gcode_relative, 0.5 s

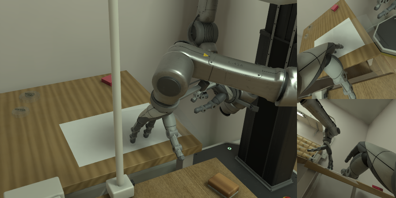R 365 99 35, 93 15 -32, 34 -7 94, 14, tips 15 29 134, 17 71 135, 7 47 80, -11 44 71. L 558 240 24, -6 29 -96, -17 94 29, 104, tips 6 32 123, 28 -143 117, 5 -166 110, -15 -145 117. Camera 887 813 539, -39 -78 -49, -90 44 1

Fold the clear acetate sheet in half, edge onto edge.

T1 G91 G1 X-4.4 Y-3.4 Z-21.3 A-0.7 B-7.0 C1.7 S14.3
T2 G91 G1 X0.3 Y0.0 Z-0.3
